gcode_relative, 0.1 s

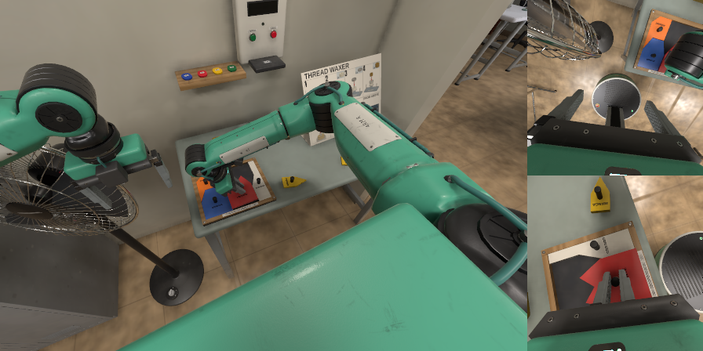R 534 -143 49, -8 -49 -87, -98 18 -2, 15. L 454 97 296, 0 0 -100, 0 -100 0, 110. Camera 124 -32 658, 55 -27 -79, -44 -90 0

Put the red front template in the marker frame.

T1 G91 G1 X-0.5 Y-0.9 Z-1.4 A0.0 B0.0 C0.0 S0.0
